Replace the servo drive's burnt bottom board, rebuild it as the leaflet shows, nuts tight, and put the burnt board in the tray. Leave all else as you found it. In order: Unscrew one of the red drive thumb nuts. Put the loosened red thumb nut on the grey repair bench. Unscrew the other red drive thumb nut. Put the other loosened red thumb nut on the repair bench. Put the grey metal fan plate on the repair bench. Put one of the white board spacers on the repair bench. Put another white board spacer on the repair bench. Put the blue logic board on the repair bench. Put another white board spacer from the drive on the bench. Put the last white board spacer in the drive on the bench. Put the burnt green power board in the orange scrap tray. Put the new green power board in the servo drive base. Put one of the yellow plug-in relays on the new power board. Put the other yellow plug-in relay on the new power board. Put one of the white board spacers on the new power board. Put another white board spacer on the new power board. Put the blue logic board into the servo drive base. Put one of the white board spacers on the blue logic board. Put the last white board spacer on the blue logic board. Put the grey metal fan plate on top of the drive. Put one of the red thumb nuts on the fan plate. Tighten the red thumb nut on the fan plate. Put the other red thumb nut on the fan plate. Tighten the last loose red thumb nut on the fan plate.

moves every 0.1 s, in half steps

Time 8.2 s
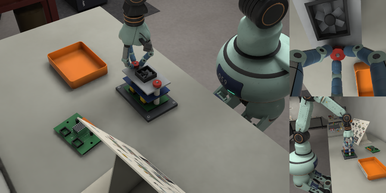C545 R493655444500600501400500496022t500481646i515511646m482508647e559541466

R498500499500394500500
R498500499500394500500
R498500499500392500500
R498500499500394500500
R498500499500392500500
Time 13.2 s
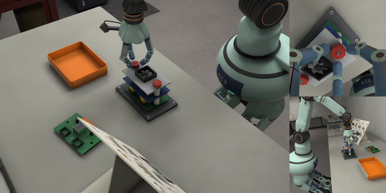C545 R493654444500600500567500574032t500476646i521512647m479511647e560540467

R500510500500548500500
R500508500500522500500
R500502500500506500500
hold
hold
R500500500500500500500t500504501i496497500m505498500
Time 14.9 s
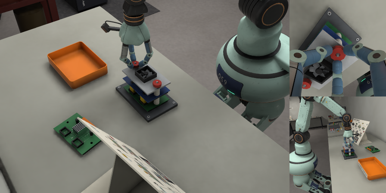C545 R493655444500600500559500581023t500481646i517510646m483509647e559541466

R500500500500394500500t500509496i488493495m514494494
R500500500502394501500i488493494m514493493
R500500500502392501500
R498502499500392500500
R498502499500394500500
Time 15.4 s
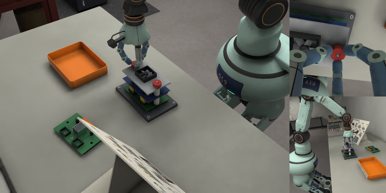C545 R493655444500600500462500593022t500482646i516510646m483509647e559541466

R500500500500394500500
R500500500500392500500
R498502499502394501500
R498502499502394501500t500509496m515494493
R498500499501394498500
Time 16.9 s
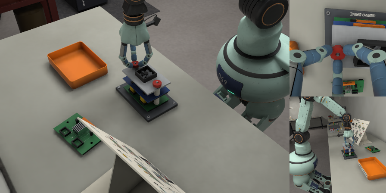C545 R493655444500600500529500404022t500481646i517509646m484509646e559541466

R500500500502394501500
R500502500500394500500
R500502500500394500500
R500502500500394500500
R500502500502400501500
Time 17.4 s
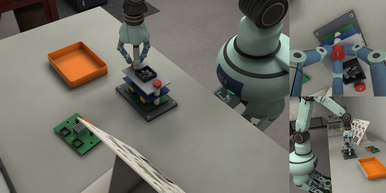C545 R493655444500600500596500474022t500481646i517509646m484509646e559541466

R500502500502436501500
hold
hold
hold
R500500500t500505498i494497497m507497497
R500498500500504500500t500501500i499500500m501500500
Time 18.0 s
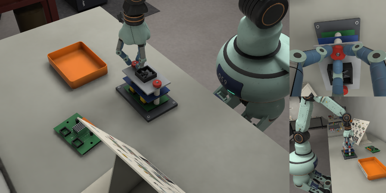C545 R493655444500600500600500502022t500481646i517509646m484509647e560541466

R500496500498516499500t500498500i502501500m498501500
R500494500498534499500t500496500i503502500m497502500
R500494500500566500500
R500496500500594500500m497502500
R500498500500608500500t500498500
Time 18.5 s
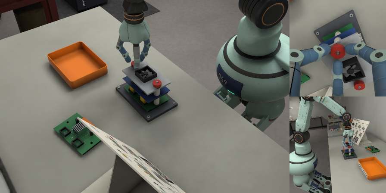C545 R493653444500600500589500455030t500477646i520511646m481512647e560540467

R500500500500610500500i501501500
R500500500500610500500m499500500
R500500500498610499500
R500500500498608499500
R500500500500608500500
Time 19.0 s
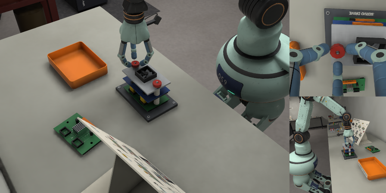C545 R493653444500600500506500400032t500476646i521512646m479512647e560540467

R500500500500608500500
R500500500498608499500
R500500500498608499500
R500500500500610500500
R500500500500608500500
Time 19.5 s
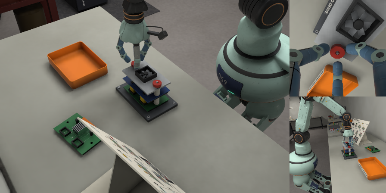C545 R493653444500600500417500444032t500476646i521512646m479512647e560540467

R500500500500610500500
R500500500500608500500
R498500499497610501500
R498500499497610501500
R500500500500610500500
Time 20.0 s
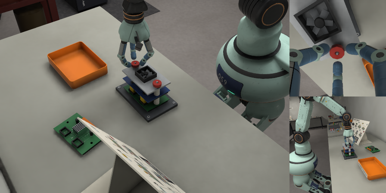C545 R493653444500600500410500543032t500476646i521512646m479512647e560540467

R502500501500610500500
R500500500500610500500
R500500500498608499500
R500500500498610499500
R500500500500610500500
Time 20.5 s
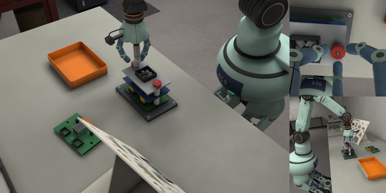C545 R493653444500600500492500600032t500476646i521512646m479512647e560540467

R500500500500610500500
R500500500500608500500
R500500500500604500500
R500506500500578500500
R500512500500548500500
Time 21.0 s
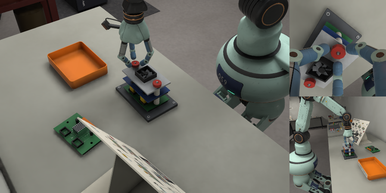C545 R493654444500600500576500565032t500476646i521512646m479512647e560540466

R500508500500524500500
hold
R500500500
hold
Rt500504500i496498500m505497500
hold
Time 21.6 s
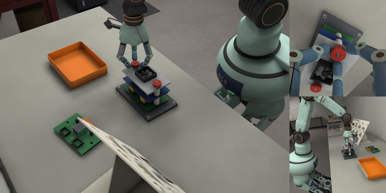C545 R493655444500600500582500557031t500477646i520512646m480512647e559541466

Rt500504500i496498500
Rt500504500i499499500m501500499
Rt500504500i501500500
Rt500502499i496497498m506497498
Rt500505498i491494496m511494496
Rt500505497i489494495m511493495
R500500500500492500500t500506497i490495496
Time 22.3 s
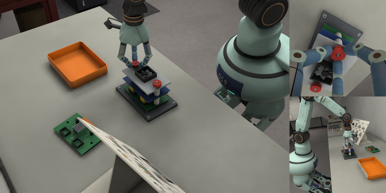C545 R493655444500600500582500558023t500481646i517510646m483509647e559541466

R500500500500454500500
R500500500500414500500m511495495
R500500500502398501500t500507497i490494495
R500500500502394501500t500508497i489493495m513494494
R500500500500392500500t500509496i488493494m514494493
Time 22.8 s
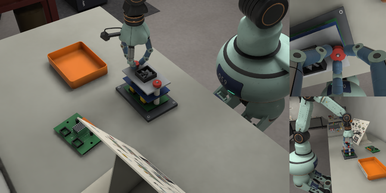C545 R493655444500600500512500599023t500481646i517510646m483509647e559541466

R498500499500392500500
R498500499500394500500
R500500500500394500500
R498500499500394500500
R498500499500394500500
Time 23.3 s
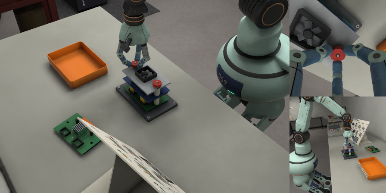C545 R493655444500600500422500563023t500481646i516510646m483509647e560541466

R498500499500394500500
R498500499502392501500
R498500499502392501500
R498500499500394500500
R498500499500394500500
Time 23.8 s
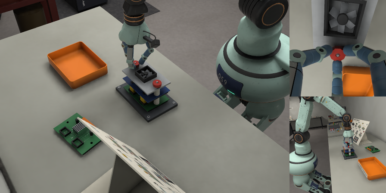C545 R493655444500600500406500466023t500481646i517510646m483509646e560541466

R498500499502394501500
R498500499502394501500
R498500499500394500500
R498500499500394500500
R498500499502392501500
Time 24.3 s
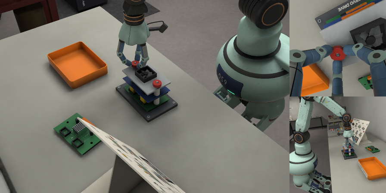C545 R493655444500600500479500402023t500481646i517509646m483509646e560541466

R499500497502392501500
R499500497500394500500
R500500500500394500500
R500500500502394501500m513495495
R500500500502392501500
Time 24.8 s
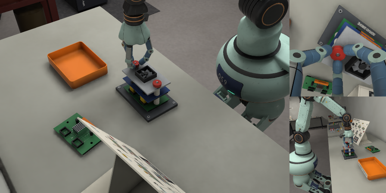C545 R493655444500600500572500430023t500481646i517509646m484509647e560541466

R500500500500392500500
R500500500500392500500
R500500500502400501500
R500500500502440501500
R500500500500478500500
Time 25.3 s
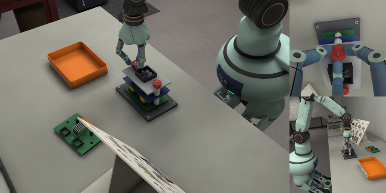C545 R493655444500600500600500501023t500481646i517510646m483509647e560541466

hold
hold
Rt500507497i491495496m510495495
R500498500500504500500t500502499i497498499m503498499
R500496500500516500500t500499500i501501500m499501500
R500494500500534500500t500497500i503502500m497502500
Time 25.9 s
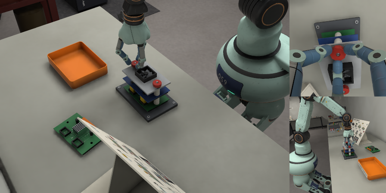C545 R493654444500600500600500497024t500480646i518510647m483510647e560540466

R500492500500566500500t500496500
R500494500500596500500t500498500
R500498500498606499500t500498500m497501500
R500500500498610499500
R500500500500610500500
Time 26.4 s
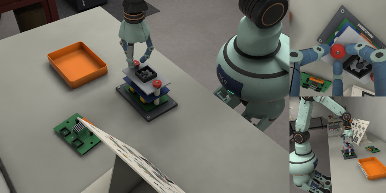C545 R493653444500600500563500423031t500477646i520512646m479512647e560540467

R500500500500608500500i501501500
R500500500498608499500m500500499
R500500500498610499500
R500500500500610500500t500499501
R500500500500608500500
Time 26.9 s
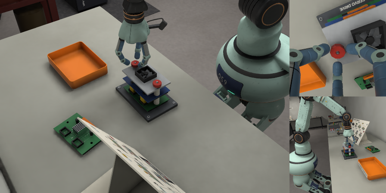C545 R493653444500600500465500406033t500476646i521512646m479512646e560540467

R500500500498608499500
R500500500498608499500
R500500500500610500500
R500500500500610500500
R500500500498610499500
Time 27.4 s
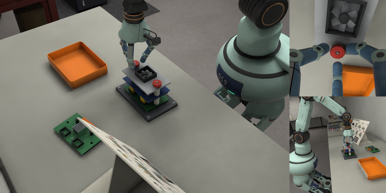C545 R493653444500600500402500482033t500476647i521512647m479512646e560540467

R500500500498610499500
R500500500500610500500
R500500500500608500500
R500500500500610500500
R500500500500608500500
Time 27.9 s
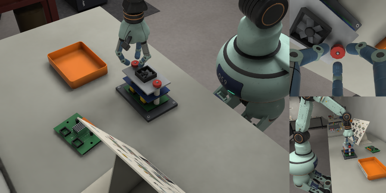C545 R493653444500600500435500576033t500476647i521512647m479512646e560540467

R498500499499608502500
R498500499499610502500
R500500500500610500500
R502500501500608500500
R500500500500610500500
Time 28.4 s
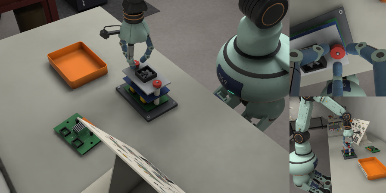C545 R493653444500600500532500595033t500476647i521512647m479512646e560540467

R501502498498606499500
R500506500500578500500
R500510500500548500500
R500508500500524500500
R500504500
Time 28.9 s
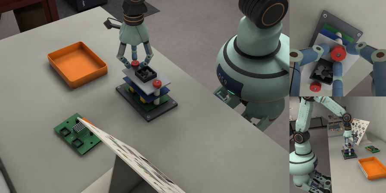C545 R493655444500600500582500557033t500476647i521512647m479512646e559541466

hold
hold
Rt500506499i496497500m503498500
Rt500506500
Rm504498501
Ri499500500m504498500
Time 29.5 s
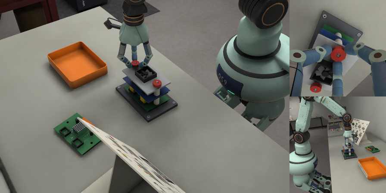C545 R493655444500600500582500557026t500480647i519511647m481510647e559541466

Rt500499499m504498500
Rt500505498i495497498m504498498
Rt500508497i490494496m507496496
Rt500509497i490494495m508496496
R500500500500492500500m508496496
R500500500500454500500t500507497
R500500500500414500500
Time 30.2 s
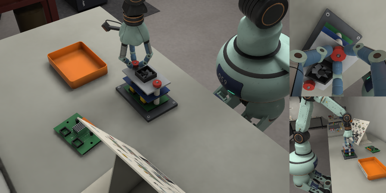C545 R493655444500600500566500575023t500482646i517510646m482509646e559541466

R500500500500398500500i491494496m509496496
R500500500500394500500t500508496i490493495m510495495
R500498500500392500500t500509496i489492494m512494494
R500498500500394500500t500510496i488492494
R499500502500394500500
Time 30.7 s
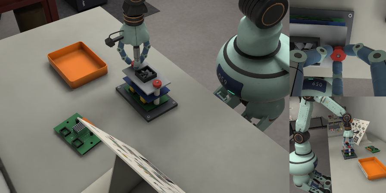C545 R493655444500600500472500596023t500482646i517510646m482509646e559541466

R499500502500392500500m513494494
R500498500502392501500i489492494
R500498500502392501500
R497500501500394500500
R497500501500394500500
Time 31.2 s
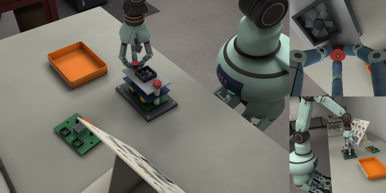C545 R493655444500600500403500526023t500481647i517509646m483509646e559541466

R498498499500394500500
R498500499500394500500
R498500499500392500500
R498498499502392501500
R498500499502392501500
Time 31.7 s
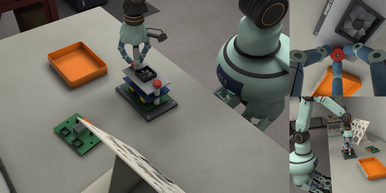C545 R493655445500600500427500432023t500481647i517509646m483509646e560541466

R498500499500394500500
R498500499500394500500
R499500497500394500500
R499500497500392500500
R499500497500394500500
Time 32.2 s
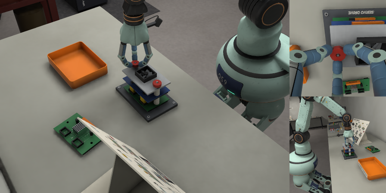C545 R493655444500600500519500402023t500481647i518509646m483509646e559541466

R499498497502394501500
R501500498502392501500
R501500498500394500500
R500500500500394500500i488494494m510494494
R500500500500392500500
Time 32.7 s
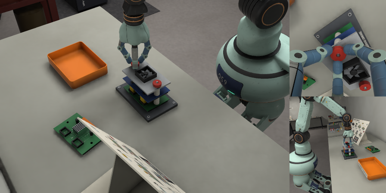C545 R493655444500600500593500465023t500482647i518509646m483509646e560541466

R501498498500400500500
R501500498500438500500
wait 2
R500500500500500500500
hold
Rt500508496i491495496m508495496
R500498500t500503499i497498499m503498499
R500496500500502500500t500499500i501500500m499500500
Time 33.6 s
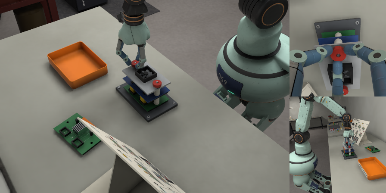C545 R493655444500600500600500502023t500481647i518510646m483510646e560541466

R501494498500516500500t500497500i503502500m497501500
R501494498500536500500t500496500i503502500m497502500
R500494500500566500500
R500496500498594499500t500497500i501500500m499501500
R500498500498610499500
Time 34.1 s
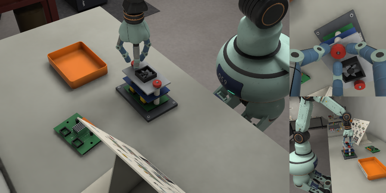C545 R493653444500600500589500455032t500477647i521512647m480512646e560540467

R500498500500612500500i499500500
R500500500500612500500i500501500m499501501
R500500500498612499500
R500500500498612499500
R500500500500610500500
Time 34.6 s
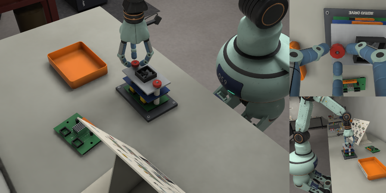C545 R493653444500600500504500400033t500476647i521512647m479512647e560540467

R500500500500612500500
R500500500498612499500
R500500500498612499500
R499500502500612500500
R500500500500612500500
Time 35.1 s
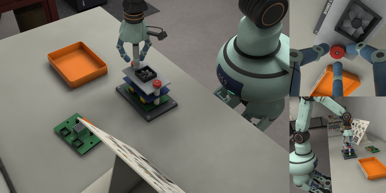C545 R493653444500600500415500448033t500476647i521512647m479512647e560540467

R500502500498606499500
R500508500498578499500
R500512500500548500500
R500508500500524500500
hold
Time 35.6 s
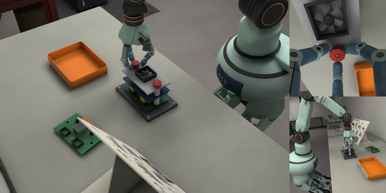C545 R493655444500600500400500509033t500476647i521512647m479512647e559541466

hold
Rt500505500i496497500m505497500
hold
Rt500505500i496497500m505497500
Rt500501500i495497500
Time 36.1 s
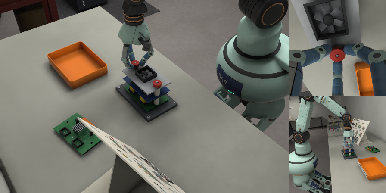C545 R493655444500600500400500509025t500479647i517510647m482510648e559541466

Ri495498500m501499499
Rt500503499i497499499m504497498
R500502500t500508497i494497496m509495496
Rt500510496i492495495m511494495
R500500500500492500500
R500500500500456500500t500508497
R500500500502416501500
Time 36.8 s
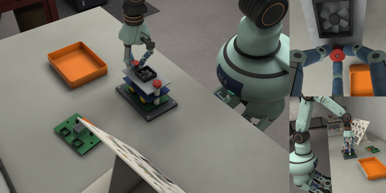C545 R493655444500600500401500486023t500481647i516509646m483510647e559541466

R500500500502398501500i491495496m511494495
R500500500500394500500t500509496i490494495m512493494
R500500500500394500500t500510495i489493494m513492493
R498500499500394500500t500511495i488493494m514492493
R498500499500394500500
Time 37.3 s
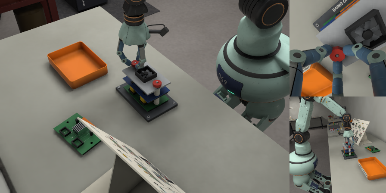C545 R493655444500600500459500409022t500481647i516509646m484509647e559541466

R498500499502394501500
R500500500502394501500m513493494
R500500500500394500500
R498498499500396500500
R498498499502394501500
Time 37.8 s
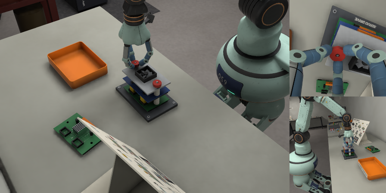C545 R493655444500600500555500416022t500481646i516509646m484510647e559541466

R498498499502394501500
R498496499500394500500
R498496499500396500500
R498496499500402500500
R498496499500438500500t500510496i488492493m512491493
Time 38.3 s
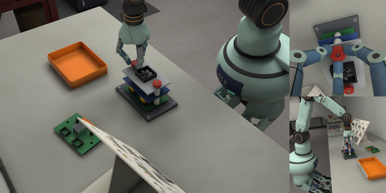C545 R493655444500600500600500494022t500481646i517510647m484510647e559541466

hold
hold
R501496498499500502500
hold
hold
R498494499t500508496i490494495m509494495
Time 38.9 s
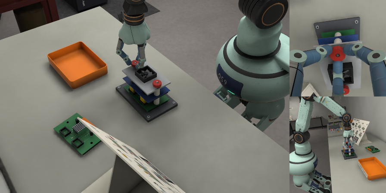C545 R493655444500600500600500499022t500481647i517509646m484510647e560540466

R498494499500504500500t500503499i497498499m503498499
R498492499500516500500t500499500i501500500m499500500
R500490500500536500500t500497500i503501500m497501500
R500490500500566500500t500495500i503502500m496502500
R500494500500594500500i503502500m497502500
